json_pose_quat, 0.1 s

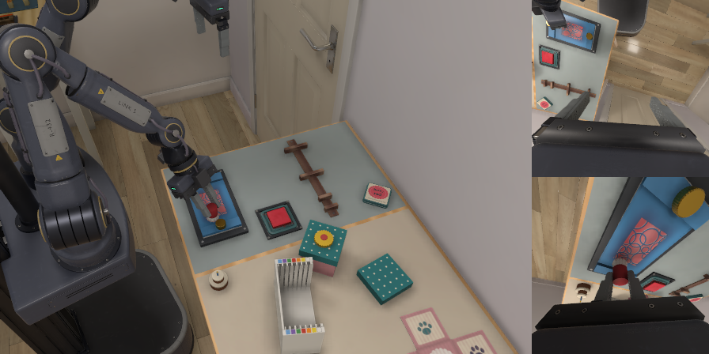R 348 -241 908, 18 -44 -88, 93 38 0, 26. L 520 20 1177, 0 0 -100, 0 100 0, 110. Base. Camera 101 -877 1794, 35 55 -76, 84 -54 0
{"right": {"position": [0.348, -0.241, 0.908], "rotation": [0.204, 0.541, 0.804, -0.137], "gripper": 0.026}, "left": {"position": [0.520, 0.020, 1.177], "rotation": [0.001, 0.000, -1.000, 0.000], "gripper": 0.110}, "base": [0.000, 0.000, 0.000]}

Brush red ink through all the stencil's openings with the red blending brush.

{"right": {"position": [0.360, -0.201, 0.907], "gripper": 0.000}, "left": {"position": [0.521, 0.020, 1.177], "rotation": [0.000, 0.000, -1.000, -0.001]}}
